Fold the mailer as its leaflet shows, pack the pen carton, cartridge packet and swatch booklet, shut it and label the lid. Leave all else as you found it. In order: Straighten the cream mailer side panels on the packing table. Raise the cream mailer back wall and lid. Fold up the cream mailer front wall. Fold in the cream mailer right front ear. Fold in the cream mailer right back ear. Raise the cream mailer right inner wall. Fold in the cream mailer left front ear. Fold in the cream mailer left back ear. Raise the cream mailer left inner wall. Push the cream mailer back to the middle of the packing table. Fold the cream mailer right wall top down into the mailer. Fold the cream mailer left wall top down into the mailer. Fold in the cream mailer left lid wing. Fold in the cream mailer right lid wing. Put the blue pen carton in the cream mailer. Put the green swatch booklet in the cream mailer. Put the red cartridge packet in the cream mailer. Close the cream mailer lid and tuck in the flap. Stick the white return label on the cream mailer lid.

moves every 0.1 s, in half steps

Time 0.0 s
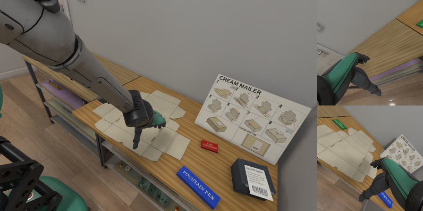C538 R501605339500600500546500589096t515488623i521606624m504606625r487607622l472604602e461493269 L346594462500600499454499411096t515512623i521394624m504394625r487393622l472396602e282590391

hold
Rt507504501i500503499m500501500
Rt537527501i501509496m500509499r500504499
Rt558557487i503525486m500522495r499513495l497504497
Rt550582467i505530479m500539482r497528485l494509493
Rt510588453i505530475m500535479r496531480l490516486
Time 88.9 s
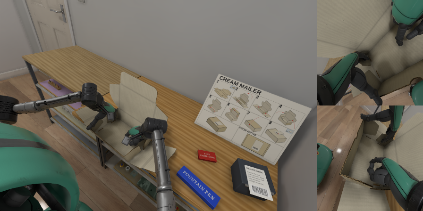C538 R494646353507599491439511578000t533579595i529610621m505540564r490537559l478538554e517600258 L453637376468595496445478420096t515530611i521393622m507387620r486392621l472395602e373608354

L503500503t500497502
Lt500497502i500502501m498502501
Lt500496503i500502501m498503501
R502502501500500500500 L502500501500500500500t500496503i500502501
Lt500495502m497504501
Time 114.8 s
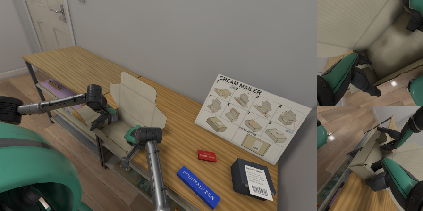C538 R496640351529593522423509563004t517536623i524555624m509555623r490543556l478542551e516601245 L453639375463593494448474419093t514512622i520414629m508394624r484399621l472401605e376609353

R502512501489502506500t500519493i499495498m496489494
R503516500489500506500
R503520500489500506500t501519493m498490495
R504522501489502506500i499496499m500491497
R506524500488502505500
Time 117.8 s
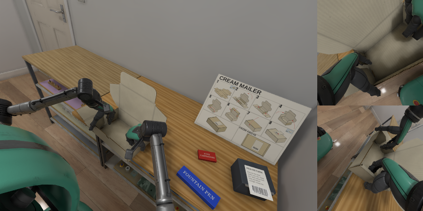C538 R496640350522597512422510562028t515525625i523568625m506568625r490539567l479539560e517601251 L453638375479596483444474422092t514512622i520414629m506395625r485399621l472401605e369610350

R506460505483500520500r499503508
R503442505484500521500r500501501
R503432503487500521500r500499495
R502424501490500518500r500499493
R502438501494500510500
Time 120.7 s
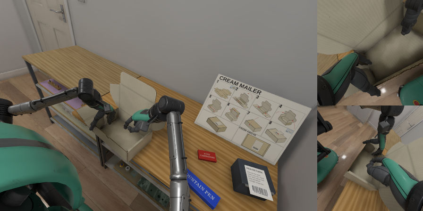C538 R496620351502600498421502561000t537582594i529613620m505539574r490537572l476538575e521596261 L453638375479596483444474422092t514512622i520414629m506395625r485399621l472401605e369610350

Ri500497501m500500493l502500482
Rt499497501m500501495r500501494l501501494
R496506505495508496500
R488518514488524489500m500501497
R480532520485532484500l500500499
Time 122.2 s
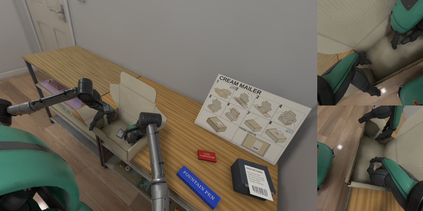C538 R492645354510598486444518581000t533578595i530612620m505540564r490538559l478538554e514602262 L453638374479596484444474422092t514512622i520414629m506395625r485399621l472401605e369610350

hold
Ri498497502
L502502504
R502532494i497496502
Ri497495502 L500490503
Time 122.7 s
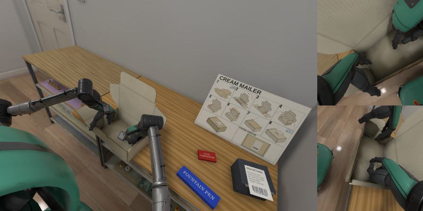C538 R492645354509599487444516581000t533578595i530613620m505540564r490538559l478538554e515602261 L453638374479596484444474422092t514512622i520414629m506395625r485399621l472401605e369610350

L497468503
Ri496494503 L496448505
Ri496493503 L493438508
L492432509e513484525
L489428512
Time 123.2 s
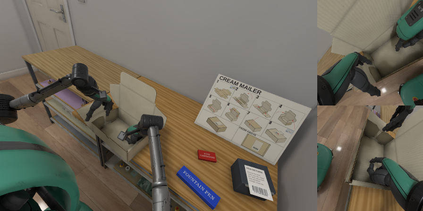C538 R492645354508599487443515581000t533578595i530612621m505540564r490538559l478538554e515602261 L451622375479597484444475421092t514512622i520414629m506395625r485399621l472401605e371608354

L470446522500510494500
Ri496493502 L441482534500528482500
L418508543501538472500
Ri496491503 L412516546501542469500
Ri496491503 L417518547501544469500
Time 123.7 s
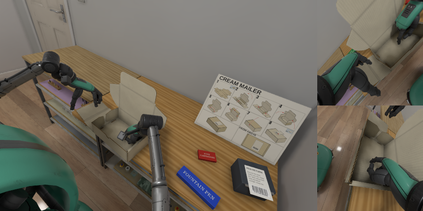C538 R492645354508599487443515581000t533578595i529611620m505540564r490538559l478538554e514602261 L433619384496599488419490442092t514512622i520414629m506395625r485399621l472401605e347603350

L421518548502542467500e399472436
Ri497491503 L423518552503542469500e431480440
L424520553502542470500e460488455
L426520555501542469500e483496474
Ri496490504 L427522556501542469500
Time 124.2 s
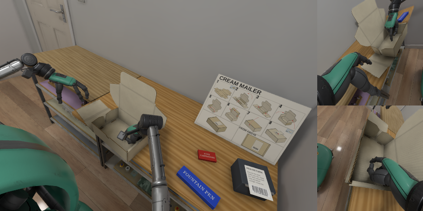C538 R492645354509599487443515581000t533578595i529612620m505540564r490538559l478538554e514602261 L414623396519597487405515473092t514512622i520414629m506395625r485399621l472401605e330598337

L445516545503532476500
Ri496490504 L477506523502516489500
Ri496489504
hold
hold
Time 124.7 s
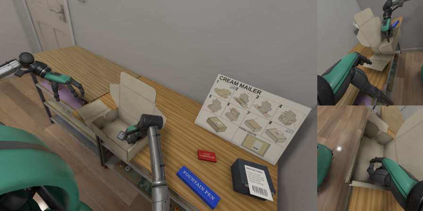C538 R492645354508599487443515581000t533578595i529611621m505540564r490538559l478538554e514602261 L407625401528595485404527488092t514512622i520414629m506395625r485399621l472401605e330599338

L502502504500500500500
Ri496488504
Li500497500r500502500
Li501490498r501518499l501508503
Lt501500500i502486497m500499500r503548484l504535502
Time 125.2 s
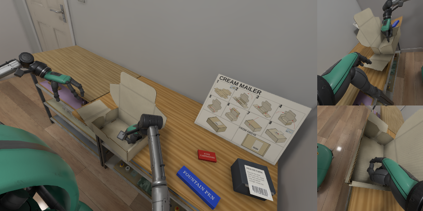C538 R492645354508599487443515581000t533578595i529611621m505540564r490538559l478538554e514602261 L407625401528595485404527488094t514512622i521411628m506395625r486411621l473406607e330599338

Ri496488504 Lt501500501i503487498m501498501r504555459l507557481
Li502488497r503539449l505548458
Ri496487504 Li502490497r501514462l503523454
Lr501502484l500503473
Lr501500495l501500493
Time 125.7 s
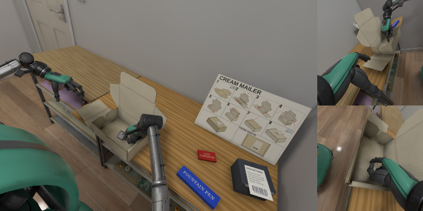C538 R492645355508599487443515581000t533578595i529611621m505540564r490538559l478538554e514602261 L407625401528595485404527488096t515512623i524395624m507393625r490460567l478461562e331599338

Ll501500498
Ll501500498
Ll500500498
Ri497487504 Ll500500499
hold
Ri496486504
Ri496486504
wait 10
Ri496486504
hold
hold
hold
hold
L497532513489494498500
L492562522480488496500
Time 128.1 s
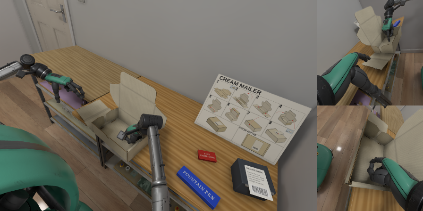C538 R492645355508599487443515581000t533578595i529610621m505540564r490538559l478538554e514602261 L406629403530593481405527483096t515512623i524395624m507393625r491460566l479461560e331599338

L489574525478486494500
L492570522480488496500
Ri496486504 L497560513489492498500
L503552505494496500500
L508540499
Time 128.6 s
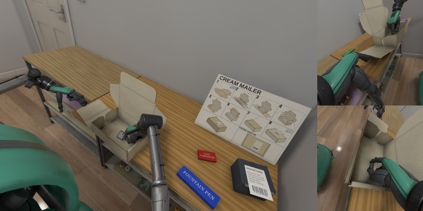C538 R492645355508599487443515581000t533578595i529610621m505540564r490538559l478538554e514602261 L405646405535590472408527473096t515512623i524395624m507393625r491460566l479461560e336603339

L512526495502500501500
L517504493503502500500
L519484493503504500500
L520472496503504500500
L518466497503506500500
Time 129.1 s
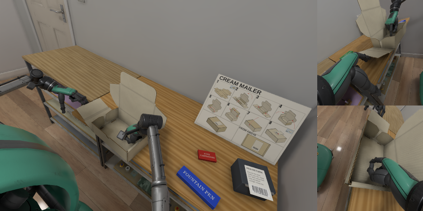C538 R492645355508599487443515581000t533578595i529610621m505540564r490538559l478538554e514602261 L409643403534590474407528476096t515512623i524395624m507393625r491460566l479461560e337604338

L517464499506510500500
Ri497485504 L520466501507514498500
L523468501508520497500
L526470504512524495500
L527472505514528493500
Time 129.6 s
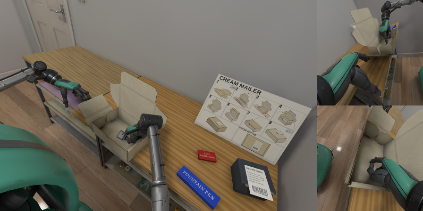C538 R492645355508599487443515581000t533578595i529610621m505540564r490538559l478538554e514602261 L415634403533592476406533496096t515512623i524395624m507393625r491460566l479461560e338602343

L529474507515532492500
L532476506518536489500i499499500
Ri496486504 L533478508519538487500
L537480509519540485500
L537482509516540485500
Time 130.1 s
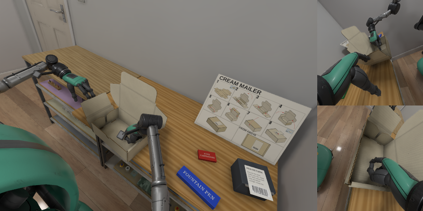C538 R492645355508599487443515581000t533578595i529610621m505540564r490538559l478538554e514602261 L422627404536591480414540530096t515512623i523395624m507394626r491460566l479461560e346601353

L524490505511526491500i501499500
L510498504m500500499
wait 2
Lm499499500
hold
L503502505
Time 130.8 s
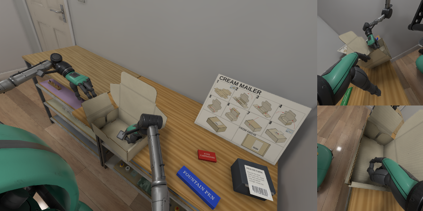C538 R492645355508599487443515581000t533578595i529610621m505540564r490538559l478538554e514602261 L425626404537591480420542542096t515512623i524394624m506394625r491460566l479461560e350600356

L503504505m500499500
hold
hold
hold
L522494490502510504500t500492501i500506501m500503500
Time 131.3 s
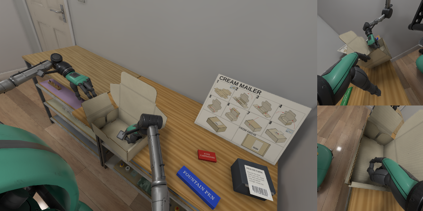C538 R491645355508599487443515581000t533578595i529610621m505540564r490538559l478538554e514602261 L425626404537591480420542542096t515512623i524394624m506394625r491460566l479461560e350600357

L541486477505522510500t500487501i500512501m500509500
Ri497487504 L550484470507524514500t500485501i500514501m501513500
L550484470507518514500t500487500i500512500m501512500
L549484468508512512500t500494500i500510500m500512500
L548486470508506512500t500494500i500505500m500505500
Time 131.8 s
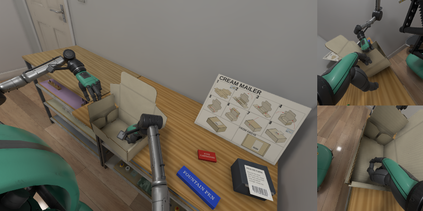C538 R492645355508599487443515581000t533578595i529610621m505540564r490538559l478538554e514602261 L436622396524595481424531557068t515494624i524412625m506411625r491460566l479461560e357599362

L543490471508502509500t500497500i500503500m500505500
L538494475505500507500t500493500m500501500
L534498479503498505500t501489500i500504500m500503500r500499498l500499498
Ri496486504 L533500481503500505500t500501500i500501500m500501500r499500500l500499500
L533504481503500505500t500504500
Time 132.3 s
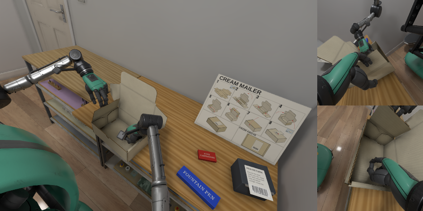C538 R492645355508599487443515581000t533578595i529610621m505540564r490538559l478538554e514602261 L446620389517598486423522559053t515485624i524417625m506418625r490460565l479461559e361600362

L531510482503500505500m500498500r500500501l500500501
L530512484503500505500m500497500
L527516484503500505500m500496501
L526520485503500505500i500497500
L522520490503500505500i500496500
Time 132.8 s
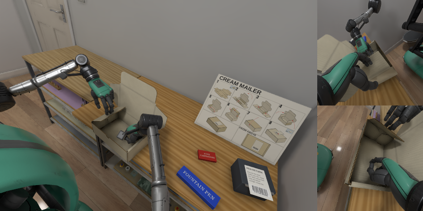C538 R492645355508599487443515581000t533578595i529610621m505540564r490538559l478538554e514602261 L453623384512599490422516560059t515490624i524418625m506416625r490460566l478461560e364601362

L512514495i500496500m500497500
L506506500502500501500
Li500497500
hold
L504506501
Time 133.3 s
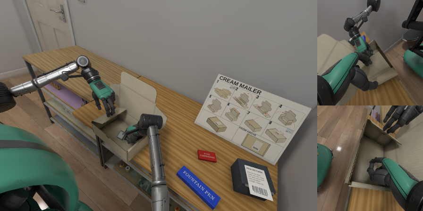C538 R492645355508599487443515581000t533578595i529610621m505540564r490538559l478538554e514602261 L454624383511599491422514561061t515491624i524416625m506414625r490460566l478461560e365601362

L510518498504500498500
L514532493508500494500m501500500
L512540492509500492500
L508540494509500492500m500502500
L506526500507500495500
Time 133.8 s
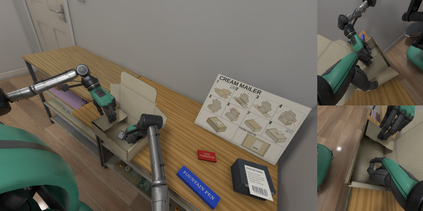C538 R492645355508599487443515581000t533578595i529610621m505540564r490538559l478538554e514602261 L456631381516599497422514562061t515491624i524414625m507414625r490460566l478461560e363604358

hold
Li500501500
Li500502500
Lt500499500i500501500
L505506504504500498500t500494500i500506500m500506500
L507512504510500498500t500488500i500511500m500511500
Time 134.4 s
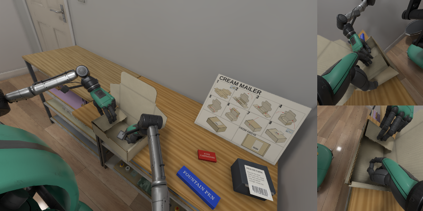C538 R492645355508599487443515581000t533578595i529610621m505540564r490538559l478538554e514602261 L456632381518598500423514562059t515489624i524415625m506417625r490460566l478461560e362604357

L506518502513498498500t500488500i500512500m500512500
L504522501515498498500t500502500i500512500m500512500
L503522500517498499500i500511500m500505500
L499524502516498500500t501497499i500500499m500500499
L497522503516498500500t501491499i499500499m500500499r500500498l501500498
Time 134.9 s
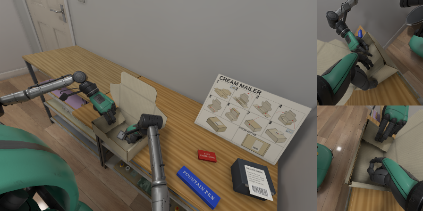C538 R492645355508599487443515581000t533578595i529610621m505540564r490538559l478538554e514602261 L457637381520597514422507562042t515486624i524429625m507429625r490460566l478461560e359605354

L497520503517498499500r500500497
L497516503517498499500t500493500i500503500m500503500l500500497
L496514505516496500500r500499498
L496512505514496499500t500495500i500504500m500504500r500499498l500500498
L496508505513498501500t500496499i500504500m500504499
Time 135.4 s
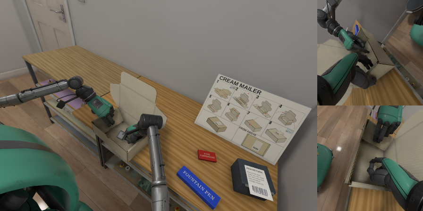C538 R492645355508599487443515581000t533578595i529610621m505540564r490538559l478538554e514602261 L455640382520593529420498560033t515477624i524429625m507431625r490459562l479461556e354606351

Ri497485504 L498506506509498502500t501496499i500505500m500504499
L499504504504498501500t501496499m500504499
L500504506i499504499
Lt500496500i499505499m500503500
L502502504t500495500m499504499r499500499l500499499
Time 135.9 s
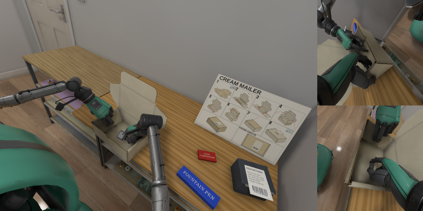C538 R492645355508599487443515581000t533578595i529610621m505540564r490538559l478538554e514602261 L455640382520592534420496559026t515474623i523432625m507434624r490459562l479461556e353605351

Lt500494499i500505499m499504499r499499498
Lt501492499i500506499m500505499l500499499
L502502504t501491498i500507499m500506499
L500502506t501490498i499507499
L500502506t501489497i499507498m500506498
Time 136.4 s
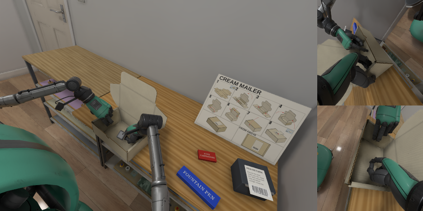C538 R492645355508599487443515581000t533578595i529610621m505540564r490538559l478538554e514602261 L454640382520592534420495559020t515471624i524436625m506438624r490458560l478459554e352605351

L500502506500500503500t501488497i499507498m500507498
L499502507t500487497i499508498m500508497
Ri496486504 L499500507t500486496
Lt500485496i499509498m499509497l501500499
L499500507502498501500t500484495i499511497m499511496r500500499
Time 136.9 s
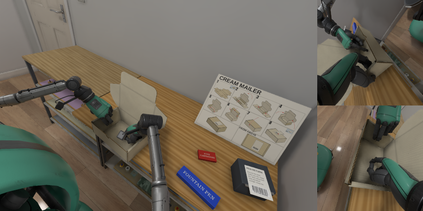C538 R492645355508599487443515581000t533578595i529610621m505540564r490538559l478538554e514602261 L454640383519592534420495559018t516470623i523436625m507438625r490458560l478459554e352605351

L498500509t500483495
Lt501482494i498512496m499513494l500500499
hold
Ri496485504 Lt501481493i498513496m499514494r500499499
L498500509t501480493i498514496
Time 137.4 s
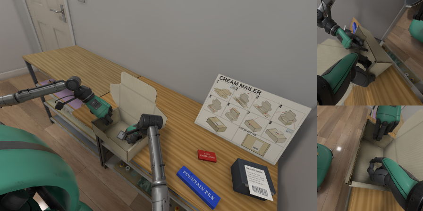C538 R492645355508599487443515581000t533578595i529610621m505540564r490538559l478538554e514602261 L454640383519592534419494559017t516469624i523436625m506437625r490458559l478459553e352605351

Lt501479492i498514495m499515493r500499499l500500499
Lt501478492i498515495m499516493r500500499
Lt502477491i498516494m500516492l500499499
L499498510
Ri496484504 Lt502475490i498516494m500517492r500499499
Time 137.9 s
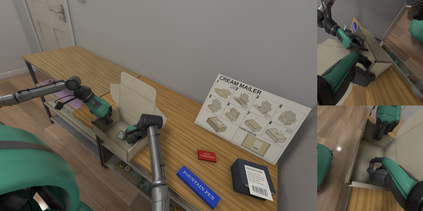C538 R492645355508599487443515581000t533578595i529610621m505540564r490538559l478538554e514602261 L454640383519592534419495559016t516468623i523436625m507437625r490458557l478458552e352605351

L498496509
hold
hold
Ri496484505
hold
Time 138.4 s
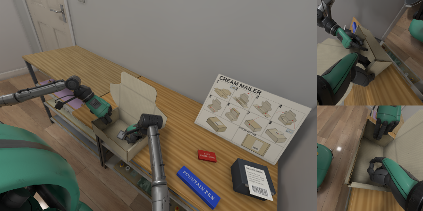C538 R491645355508599487443515581000t533578595i529609621m505540564r490538559l478538554e514602261 L453640384518592534419494559009t516464623i523441624m507441624r490457557l478458552e352605351

Lt500476490i499514495m498516492r500500499l500500499
Ri496485504 L504496501499500502500t500480492i499510497m498513494
L504500501497500503500t499482493i499509498m498512495
L503504503495500506500t499482493i499507498m499511495
Ri496486504 L502510504492500506500t499482493m500510495
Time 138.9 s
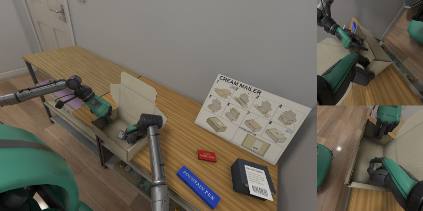C538 R491645355508599487443515581000t533578595i528609622m505540564r490538559l478538554e514602261 L453640384516593533420493559004t516464623i523444624m506444624r490457556l478458551e353605352

L502514504492500506500t499483493
L502518504492498509500i499506498m499509496
L502522504492498509500t499484494
Ri497485504 L502524504492500509500i499505498
L502528504491500508500
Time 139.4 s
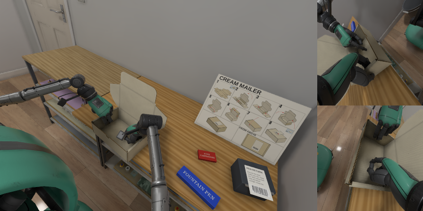C538 R491645355509599487443515581000t533578595i528610621m505540564r490538559l478538554e514602261 L453641384511596527420492559004t514464623i523445624m506445623r490457556l478458551e356605354

L500530506491500508500
L500526506492500509500
L499526504t504482493m500506498
hold
hold
L499522504t503488496i499503499m500504498
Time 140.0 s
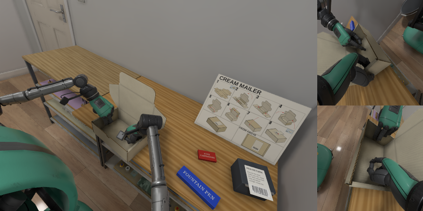C538 R492645354509599487444515581000t533578595i528610621m505540564r490538559l478538554e514602261 L453642384508597524420492559004t513465623i523445623m506446623r490456555l478458551e358605355

L499518504t500497500i500501500m500501500
L499516504t500501500i500499500m500499500
Ri498484504 L499514504t500501500i500499500
L499512504t500502500i500498500m500498500r500500501
Lt500502500i500497500m500497500
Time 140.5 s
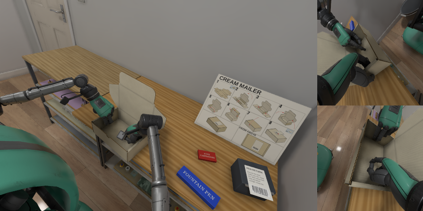C538 R492645355508599487444515581000t533578595i529610621m505540564r490538559l478538554e514602261 L453642384507597524420492559010t513468623i523443624m506443623r490456555l478458551e358605355

Ri497484504 Lt501507500i501492501m500491501r500502503l500500501
Li501491501m500490501r500502505l501503503
Lt501505501m500492502r500503510l501501504
L499512504t501502501i500496501r500502509l501502506
L499508504495500503500i500498501m500498501r499500511l501501505
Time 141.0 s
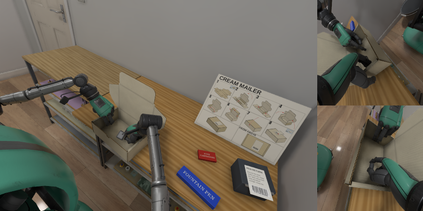C538 R492645355509599487444515581000t533578595i529610621m505540564r490538559l478538554e514602261 L453641384508597524420492559027t514475624i524433625m506433625r490460560l478461556e358604355

L499488504486500507500r500500512l501501504
L501460508477500509500i500499500r500500512
L502440510471502509500r500500506l500500502
L496432510474502509500r500499498
L477434523481500507500
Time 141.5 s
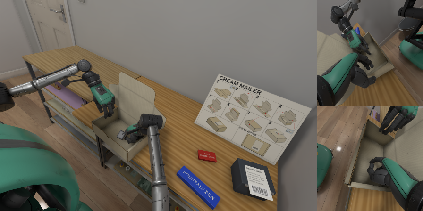C538 R492645355508599487443515581000t533578595i529609621m505540564r490538559l478538554e514602261 L452627385501600504421499561028t515474624i524432625m506432625r490459570l479461560e364601362

L459438538486500504500
Ri496484505 L443444551r500500498
L440454551e478478516
Ri496485505 L463474534499500502500
L489492512r500501499
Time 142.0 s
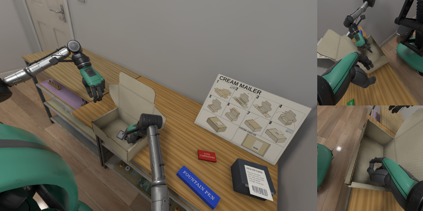C538 R492645355509599487443515581000t533578595i529609622m505540564r490538559l478538554e514602261 L439615395501600499421501561028t515475624i524432625m506432625r490459567l478461560e360595366

L502502504r500501499
Ri496486504
hold
Ri496486504
Lt505498500i500495501m500499500
Ri496487504 Lt528487498i502477500m500488503r500501504l501500501
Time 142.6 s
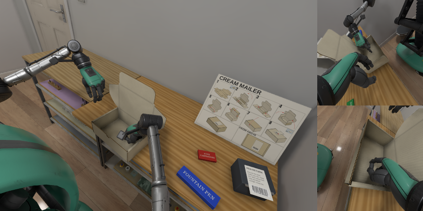C538 R492645355508599487443515581000t533578595i529610622m505540564r490538559l478538554e514602261 L439615394500600499421500561029t518474624i524429626m506431625r490460567l478461560e360595367

Lt547467486i503450491m500458502r498491534l500500514
Ri497487503 Lt546449469i502441479m499430487r494449553l492477540
Ri496486503 Lt521441457i501454476m498434477r493405532l482436537
Ri497487503 Lt494450461i500473480m498457474r494411501l481419509
Ri496486504 Lt486471477i500488489r499449482l487440486
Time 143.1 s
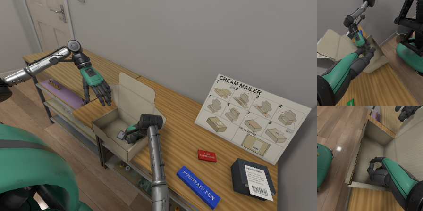C538 R492645355508599487443515581000t533578595i529610621m505540564r490538559l478538554e514602261 L439615394500600499421500561033t564403578i527360601m505350606r483369610l460392597e360595367

Lt490488490i500496497m500495495r500485489l496476485
Lt496502505i501507507m500525517r501506504l499496496
Lt495512514i502517515m500581519r503553517l503522514
Lt487519518i502528519m501607480r506594490l513565510
Lt479521516i502521513m501580442r506586451l518580476
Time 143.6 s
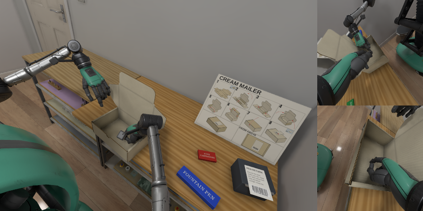C538 R492645355508599487443515581000t533578595i529610621m505540564r490538559l478538554e514602261 L439615394500600499421500561000t548411591i529380616m505446607r488439611l468426604e360595367

Lt483513506m501534448r504546443l513556453
Lt490504500i500507503m500504477l508518458
Lt496503500m500500493l503500485
Lm500499495r500499494l501499495
R505522494 Lt499503501
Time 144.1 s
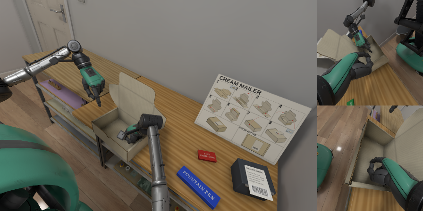C538 R492645355508599487443516581000t533578595i529610621m505540564r490538559l478538554e514602261 L439615394500600499421500561000t533421594i529390621m505460565r490463561l478463556e360595367

R498502499
R497488503i497485505
R499480502
R500480500i500491502
R498486499i502506498
